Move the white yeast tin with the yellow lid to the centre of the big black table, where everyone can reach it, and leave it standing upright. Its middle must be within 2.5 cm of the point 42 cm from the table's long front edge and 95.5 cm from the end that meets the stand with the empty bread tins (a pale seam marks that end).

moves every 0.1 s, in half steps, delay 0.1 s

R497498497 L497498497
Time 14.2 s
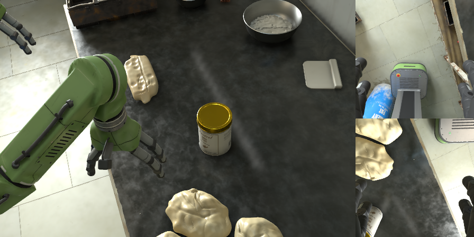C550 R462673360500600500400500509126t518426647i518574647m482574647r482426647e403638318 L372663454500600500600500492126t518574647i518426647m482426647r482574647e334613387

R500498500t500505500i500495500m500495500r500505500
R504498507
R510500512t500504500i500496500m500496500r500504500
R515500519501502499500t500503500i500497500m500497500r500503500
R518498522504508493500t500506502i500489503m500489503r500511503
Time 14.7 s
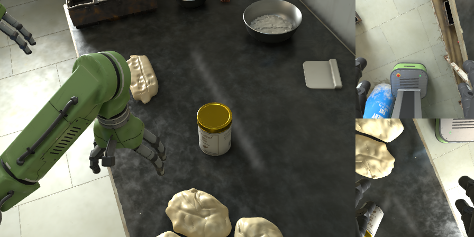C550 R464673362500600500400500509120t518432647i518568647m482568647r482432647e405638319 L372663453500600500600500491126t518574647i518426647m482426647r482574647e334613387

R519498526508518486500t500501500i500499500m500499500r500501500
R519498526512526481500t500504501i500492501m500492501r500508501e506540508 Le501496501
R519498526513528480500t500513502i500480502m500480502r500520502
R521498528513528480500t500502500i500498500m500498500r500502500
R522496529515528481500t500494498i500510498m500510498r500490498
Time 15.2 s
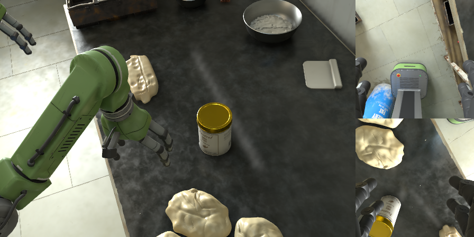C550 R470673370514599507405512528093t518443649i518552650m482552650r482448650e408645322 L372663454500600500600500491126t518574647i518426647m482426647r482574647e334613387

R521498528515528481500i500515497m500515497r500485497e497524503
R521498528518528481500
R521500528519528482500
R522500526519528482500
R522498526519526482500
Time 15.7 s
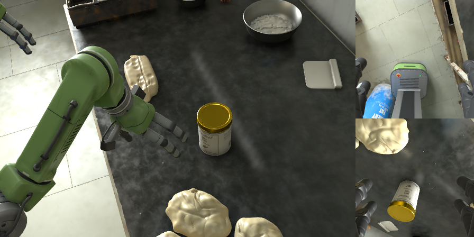C550 R477673378532594515417520553116t518434647i518566647m482566647r482434647e408653324 L372663454500600500600500491126t518574647i518426647m482426647r482574647e334612387

R521498528521526484500
R521500528522526485500
R521500528524524484500
R521500528524524484500
R519500526525524485500
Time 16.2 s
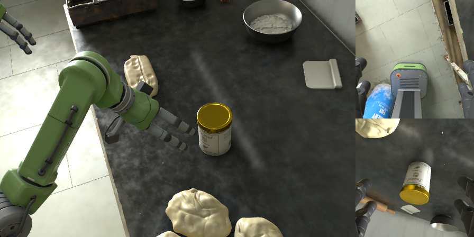C550 R484673386549584522435519574116t518434647i518566647m482566647r482434647e407660324 L372663454500600500600500491126t518574647i518426647m482426647r482574647e334612387

R522502526528522485500
R522504526528522485500
R522504523526520486500
R519504521525518488500
R516506515522514491500
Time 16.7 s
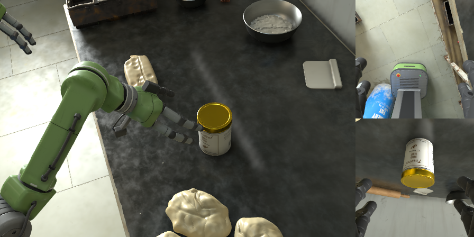C550 R490674393564572529453507588116t518434647i518566647m482566647r482434647e405664324 L372663454500600500600500491126t518574647i518426647m482426647r482574647e334612387

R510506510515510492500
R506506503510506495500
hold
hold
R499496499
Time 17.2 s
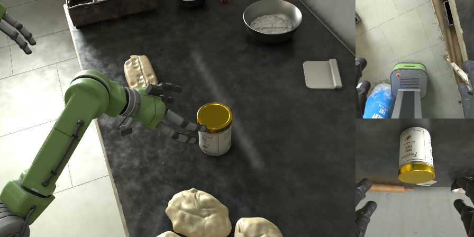C550 R493675396569566531459500591116t518434647i518566647m482566647r482434647e404666322 L372663454500600500600500491126t518574647i518426647m482426647r482574647e334612387

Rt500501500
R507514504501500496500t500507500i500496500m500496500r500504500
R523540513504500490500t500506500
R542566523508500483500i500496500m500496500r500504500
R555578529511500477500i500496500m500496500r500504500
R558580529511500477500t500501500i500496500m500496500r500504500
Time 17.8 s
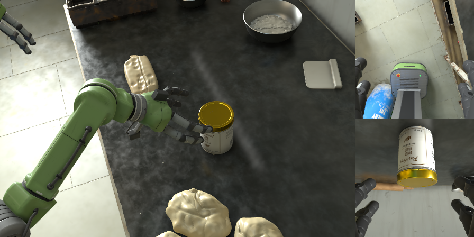C550 R498683398573560533459500591106t518440647i518562647m482562647r482438647e404668322 L372663453500600500600500491126t518574647i518426647m482426647r482574647e334612387

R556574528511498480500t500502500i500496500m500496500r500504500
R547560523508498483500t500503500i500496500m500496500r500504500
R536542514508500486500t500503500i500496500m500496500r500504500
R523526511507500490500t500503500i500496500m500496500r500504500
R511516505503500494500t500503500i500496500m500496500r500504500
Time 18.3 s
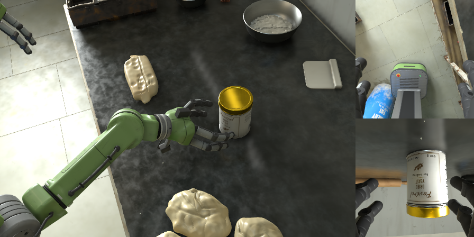C550 R512700405581545537459500591097t518443647i518556647m482556647r482444647e408669326 L372663454500600500600500491126t518574647i518426647m482426647r482574647e334612387

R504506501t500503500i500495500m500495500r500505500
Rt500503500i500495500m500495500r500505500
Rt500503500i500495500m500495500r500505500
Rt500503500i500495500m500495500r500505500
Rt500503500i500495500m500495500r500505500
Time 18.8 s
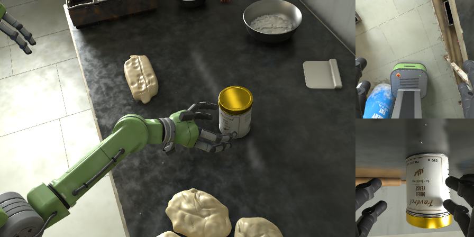C550 R514702406582543537459500591086t518448647i518549647m482549647r482451647e409669327 L372663454500600500600500491126t518574647i518426647m482426647r482574647e334612387

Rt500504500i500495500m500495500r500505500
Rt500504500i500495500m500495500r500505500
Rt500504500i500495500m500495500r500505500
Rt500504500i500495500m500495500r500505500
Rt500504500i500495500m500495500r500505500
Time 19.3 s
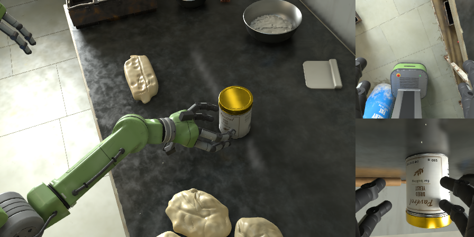C550 R514702406582543537459500591073t518453647i518542647m482543647r482458647e409669327 L372663454500600500600500491126t518574647i518426647m482426647r482574647e334612387

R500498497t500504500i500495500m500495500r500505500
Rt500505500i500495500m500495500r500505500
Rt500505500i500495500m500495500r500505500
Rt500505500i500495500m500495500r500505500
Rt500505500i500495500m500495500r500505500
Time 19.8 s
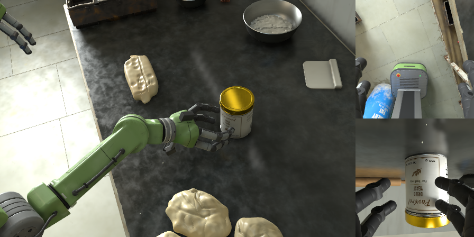C550 R514702406582543537459500591058t518460647i518535647m482537647r482465647e409669327 L372663454500600500600500491126t518574647i518426647m482426647r482574647e334612387

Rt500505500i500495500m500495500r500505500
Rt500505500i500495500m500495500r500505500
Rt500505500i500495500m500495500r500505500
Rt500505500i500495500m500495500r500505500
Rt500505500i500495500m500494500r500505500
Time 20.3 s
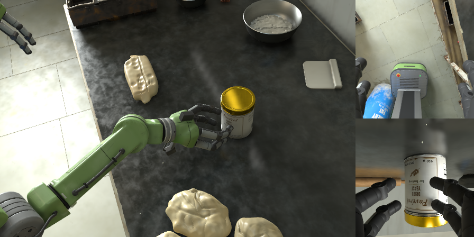C550 R514702406582543537459500591043t518468647i518528647m482531647r482472647e409669327 L372663454500600500600500491126t518574647i518426647m482426647r482574647e334612387

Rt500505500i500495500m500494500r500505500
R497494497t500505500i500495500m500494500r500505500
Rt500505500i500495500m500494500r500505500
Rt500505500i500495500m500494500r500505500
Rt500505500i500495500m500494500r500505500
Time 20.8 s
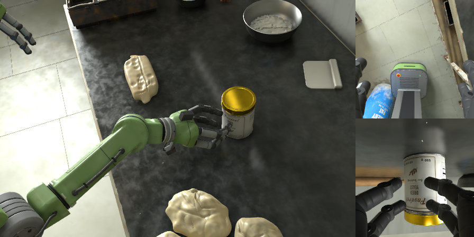C550 R514702406582543537459500591028t518476647i518520647m482523647r482480647e409669327 L372663454500600500600500491126t518574647i518426647m482426647r482574647e334612387

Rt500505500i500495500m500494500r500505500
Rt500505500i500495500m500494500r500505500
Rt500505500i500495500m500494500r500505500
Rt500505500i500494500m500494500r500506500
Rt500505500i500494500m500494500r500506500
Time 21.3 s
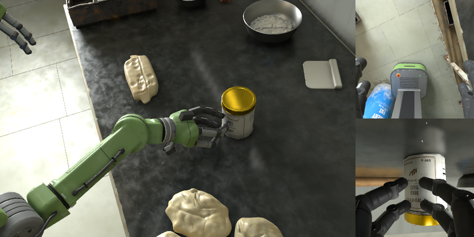C550 R514702406582543537459500591012t518484647i518513647m482514647r482487647e409669327 L372663454500600500600500491126t518574647i518426647m482426647r482574647e334612387

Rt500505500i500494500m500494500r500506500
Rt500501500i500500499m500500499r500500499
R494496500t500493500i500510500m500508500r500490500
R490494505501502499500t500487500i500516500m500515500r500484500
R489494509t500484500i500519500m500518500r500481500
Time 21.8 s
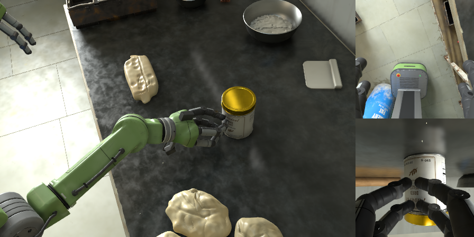C550 R514702406582543537459500591006t518487647i518510646m482511647r482490646e409669327 L372663454500600500600500491126t518574647i518426647m482426647r482574647e334612387

R489494509500502500500t500483500i500519500m500519500r500481500
R490494507t500483500i500519500m500519500r500481500
R490494507t500483500i500519500m500518500r500481500
R490496507t500483500i500518500m500518500r500482500
R490496505t500483500i500518500m500518500r500482500
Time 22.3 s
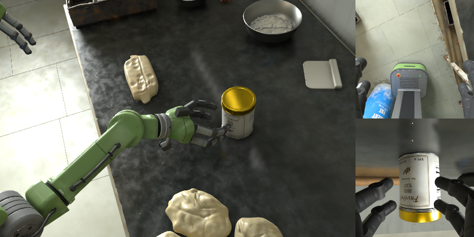C550 R512701409583542536460500592062t518461647i518539647m482539647r482461647e409669328 L372663454500600500600500491126t518574647i518426647m482426647r482574647e334612387

R492496503t500482500i500518500m500518500r500482500
R493496502t500482499i500518499m500518499r500482499
R496494502i500514499m500514499r500486499
R496496502t500493499
Rt500497500
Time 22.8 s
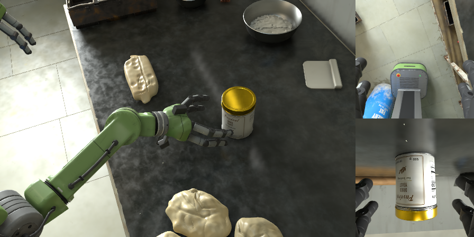C550 R510700410583542536460500592117t518433646i518566647m482566647r482434647e408669328 L372663454500600500600500491126t518574647i518426647m482426647r482574647e334612387

Ri500501500
hold
Rt500501500
hold
R513498504
R533500512
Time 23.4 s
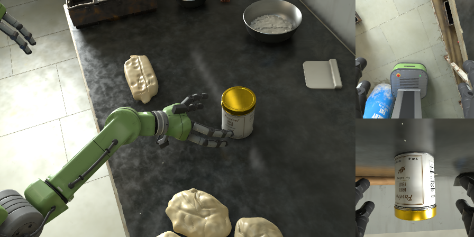C550 R510700410583542536460500592123t518431646i518570646m482569647r482431646e409669328 L372663454500600500600500491126t518574647i518426647m482426647r482574647e334612387

R553500522
R566502529
R565502528
R554502521
R530498512
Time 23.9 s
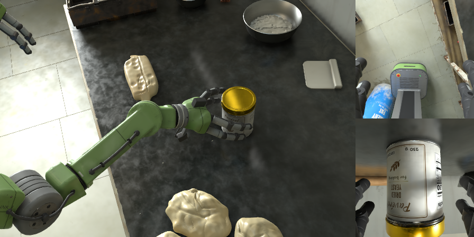C550 R524702416583542536460500592122t518431646i518570646m482569647r482431646e419665337 L372663454500600500600500491126t518574647i518426647m482426647r482574647e334612387

R509496503
R497496497
hold
R499496499t500501500i500498500m500499500r500502500
R504498501t500505500i500494500m500495500r500506500
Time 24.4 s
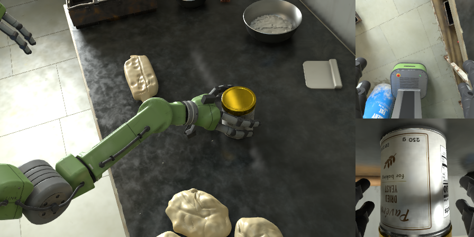C550 R528702418583542536460500592122t518431646i518570646m482569647r482431646e422663340 L372662453500600500600500491126t518574647i518426647m482426647r482574647e334612387

R510498504m500495500
R511498502t500504500i500495500m500495500r500505500
R507500501t500502500i500495500m500495500r500505500
Rt500502500i500495500m500495500r500505500
Rt500503500i500495500m500495500r500505500
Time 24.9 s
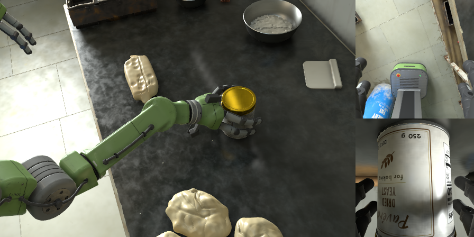C550 R530702419583543536460500592109t518437646i518562647m482562647r482438646e425661342 L372663454500600500600500491126t518574647i518426647m482426647r482574647e334612387

R497496497t500503500i500495500m500495500r500505500
Rt500504500i500495500m500495500r500505500
Rt500504500i500495500m500495500r500506500
Rt500504500i500494500m500495500r500506500
Rt500504500i500494500m500495500r500506500
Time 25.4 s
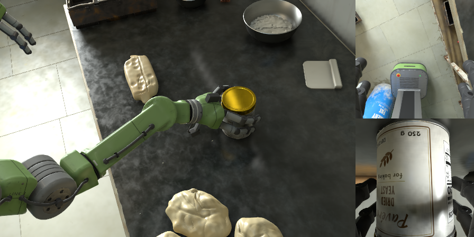C550 R530702419583542536460500592096t518442646i518554646m482555647r482446646e425661342 L372663454500600500600500491126t518574647i518426647m482426647r482574647e334612387

Rt500504500i500494500m500495500r500506500
Rt500504500i500494500m500495500r500506500
Rt500504500i500494500m500495500r500505500
Rt500504500i500499500m500495500r500505500
Rt500505500m500495500r500505500
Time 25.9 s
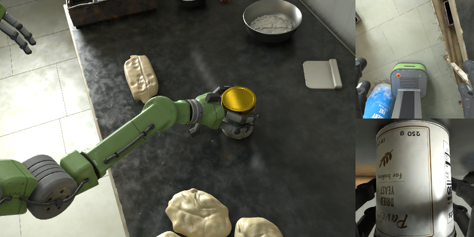C550 R530702419583542536460500592081t518449646i518546646m482547647r482455646e425661342 L372663454500600500600500491126t518574647i518426647m482426647r482574647e334612387

Rt500501500i500501500m500495500r500505500
Rt500499500m500495500r500505500
Rm500495500r500500501
Rm500495500r500499500
Rm500495500
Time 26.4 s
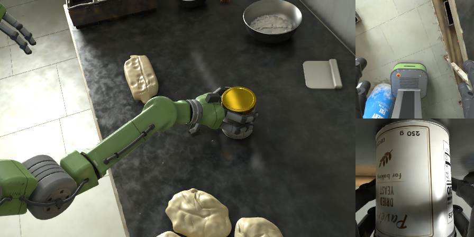C550 R531702419583542536460500592081t518450646i518547646m482539647r482458647e425661342 L372663454500600500600500491126t518574647i518426647m482426647r482574647e334612387

Rt500504500i500496500m500497499r500503499
Rt500514500i500482499m500484498r500517498
Rt500523498i500470496m500472493r500530494
Rt500527496i500464492m500465489r500535491
Ri500464492r500532491
R497494497m500469490r500528492
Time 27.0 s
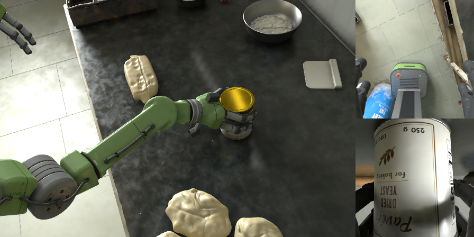C550 R531702419583543536460500592072t519455646i518543646m482534646r482466646e425661342 L372663454500600500600500491126t518574647i518426647m482426647r482574647e334612387

R497484497i500464492
R501470493501504499500m500469491
R515456481501506499500
R526456464500508500500
R542466443500508500500
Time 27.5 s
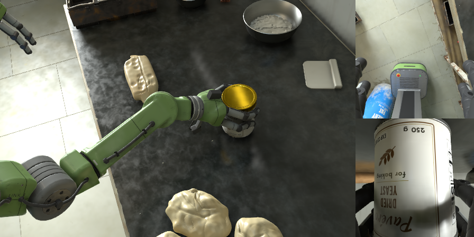C550 R533697417584542534463500593072t519455646i518543646m482534646r482466646e425661341 L372663454500600500600500491126t518574647i518426647m482426647r482574647e334612387

R553480429500510500500
R557490425500510500500
R554498427500510500500
R549502436500510500500
R538506448499508499500
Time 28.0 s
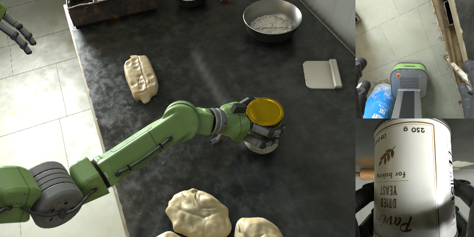C550 R547694399586542527471499596072t519455646i518543646m482534646r482466646e429661337 L372663454500600500600500491126t518574647i518426647m482426647r482574647e334612387

R522512465499506499500
R508512483500504500500
R501504493
hold
hold
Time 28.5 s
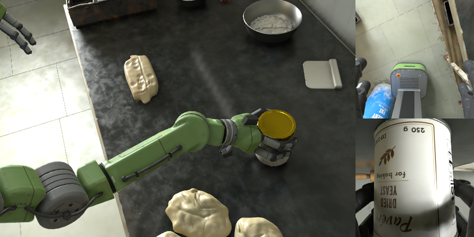C550 R552698393587542523474500597072t519455646i518543646m482534646r482466646e432660336 L372663454500600500600500491126t518574647i518426647m482426647r482574647e334612387

hold
hold
hold
R496494496
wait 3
R496504499
R496514499
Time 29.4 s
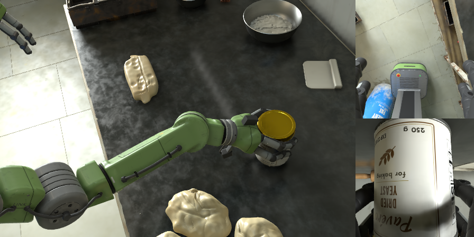C550 R551697393588542523474500597072t519455646i518543646m482534646r482466646e432660336 L372663454500600500600500491126t518574647i518426647m482426647r482574647e334612387

R497516497
R499510499
R497506497
R497504497
R497498497
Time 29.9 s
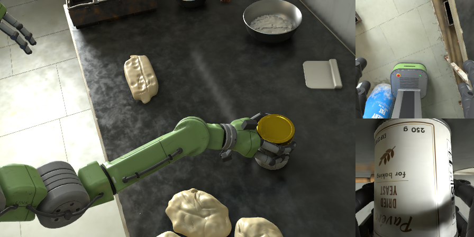C550 R551702393587542523474500597072t519455646i518543646m482534646r482466646e433660337 L372663454500600500600500491126t518574647i518426647m482426647r482574647e334612387

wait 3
R497500497t500512499i500481498m500484497r500514497
Rt500501500i500500501m500499500r500501500
Rt500499500i500501500m500501500r500499500
Rt500499500i500501500m500501500r500499500
Rt500499500i500501500m500501500r500499500
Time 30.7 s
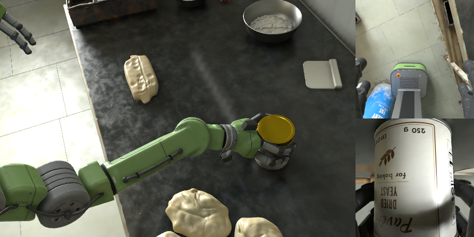C550 R551702393587542523474500597077t519453646i518546647m482537646r482463646e433660337 L372663454500600500600500491126t518574647i518426647m482426647r482574647e334612387

Rt500498500i500502500m500502500r500498500
Rt500492500i500508500m500513500r500487500
R499498499t500487501i500512500m500523500r500476500
Rt500487501i500516500m500523500r500477500
Rt500487501i500517500m500519500r500481500
Rt500488500i500513500m500513500r500488500
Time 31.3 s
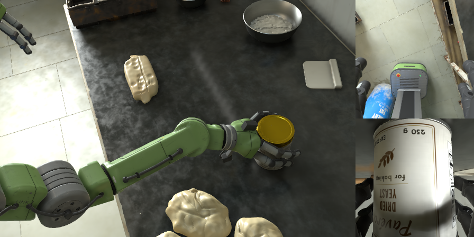C550 R551702393587543523474500597107t519438647i518561647m482560647r482440647e433660337 L372663454500600500600500491126t518574647i518426647m482426647r482574647e334612387

R494494497t500494500i500506500m500507500
R486482495500500503500i500501500
R473466491497500506500
R454446485496500510500
R439432481496500516500
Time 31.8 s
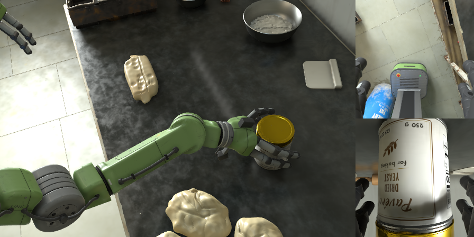C550 R548698392586545523474500597124t519429647i518570647m482570647r482430647e430661336 L372663454500600500600500491126t518574647i518426647m482426647r482574647e334612387

R429422480496500519500
R424418478495500520500
R423418480495500520500
R427422481495500520500
R440434482495500517500
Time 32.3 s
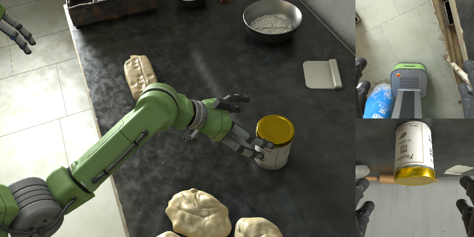C550 R529679387577560521474499597124t519429647i518570647m482570647r482430647e421663330 L372663453500600500600500491126t518574647i518426647m482426647r482574647e334612387

R456450486496502513500
R476472491
hold
hold
hold
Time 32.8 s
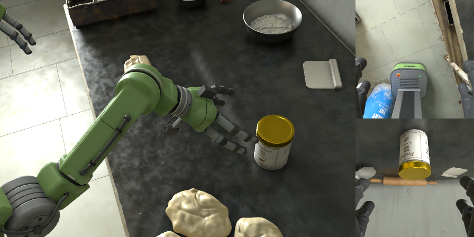C550 R521671385573565519474500597124t519429647i518570647m482570647r482430647e419661330 L372663454500600500600500491126t518574647i518426647m482426647r482574647e334612387

hold
hold
R497500497
hold
hold
hold
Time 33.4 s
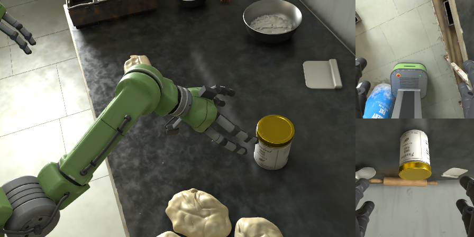C550 R521671385573566519475500597124t519429647i518570647m482570647r482430647e419661330 L372663454500600500600500491126t518574647i518426647m482426647r482574647e334612387

hold
hold
hold
hold
hold
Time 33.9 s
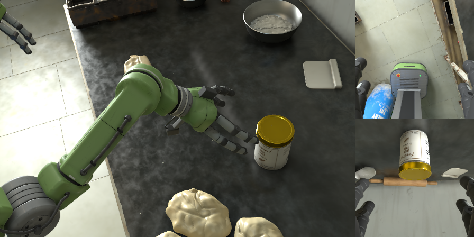C550 R522671385573566519475500597124t519429647i518570647m482570647r482430647e419661330 L372663454500600500600500491126t518574647i518426647m482426647r482574647e334612387

hold
hold
hold
hold
hold
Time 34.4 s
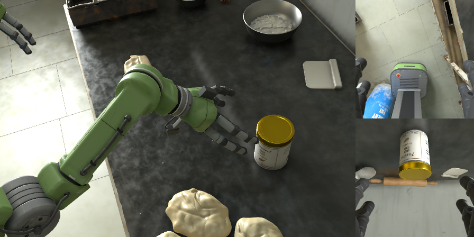C550 R521671385573566519475500597124t519429647i518570647m482570647r482430647e419661330 L372663454500600500600500491126t518574647i518426647m482426647r482574647e334612387

done
